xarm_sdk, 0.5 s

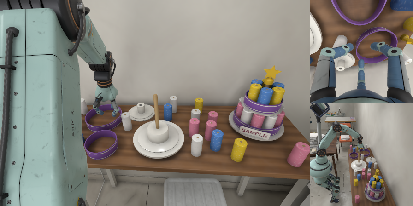R 515 137 120, 12 13 -98, 57 80 17, 50, tips 0 -31 147, 30 17 147, -30 17 147. Base. Camera -82 -164 559, 83 12 -55, 10 -99 -7
arm.set_servo_cartesian([514.9, 137.4, 119.6, 170.0, 1.0, 144.3])
arm.set_gripper_position(301)
arm.move_thumb(0.0, -31.0, 146.8)
arm.move_index(29.7, 16.8, 146.7)
arm.move_middle(-29.8, 17.0, 146.7)
base.move(0.0, 0.0, 0.0)

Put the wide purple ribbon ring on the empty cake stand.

arm.set_servo_cartesian([524.3, 142.5, 85.2, 168.3, -0.1, 139.3])
arm.set_gripper_position(194)
arm.move_thumb(0.0, -23.3, 146.8)
arm.move_index(21.2, 11.7, 146.7)
arm.move_middle(-21.1, 12.2, 146.7)
base.move(0.0, -0.1, 0.0)
